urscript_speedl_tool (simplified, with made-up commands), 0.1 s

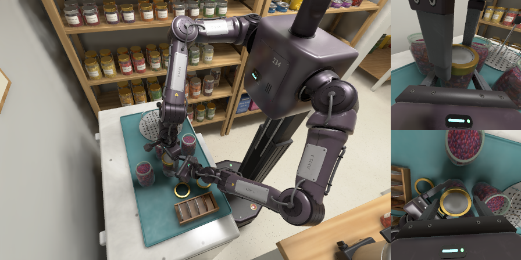R -64 752 459, 0 100 0, -62 0 79, 83. L -62 803 458, -84 34 42, 45 0 89, 75. Base. Camera 1729, 5 77 64, 100 -7 0

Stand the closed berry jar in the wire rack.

right: speedl(in_tool([0.000, 0.000, 0.000, 0.03, 0.03, -1.02]), a=5)
right: rq_move(105)
left: speedl(in_tool([0.000, 0.000, 0.000, 0.00, 0.00, 0.00]), a=5)
left: rq_move(103)
set_base([0.000, 0.000, 0.00])
